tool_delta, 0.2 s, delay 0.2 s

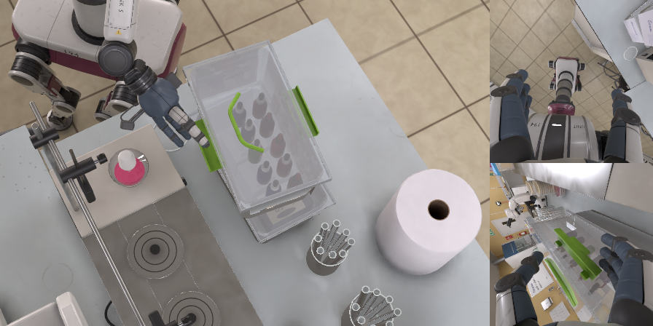R -31 1483 632, 64 58 -50, -35 80 48, 91, tips 0 -55 145, 23 54 147, 0 54 147, -23 54 147. L -3 1260 1164, 0 100 0, -28 0 -96, 126, tips 0 76 145, 23 -74 147, 0 -74 147, -23 -74 147. Camera 1774, 5 93 36, 100 -5 0

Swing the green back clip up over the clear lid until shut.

R497472487487493478501t500500500i500500500m500500500r500500500 L499500500
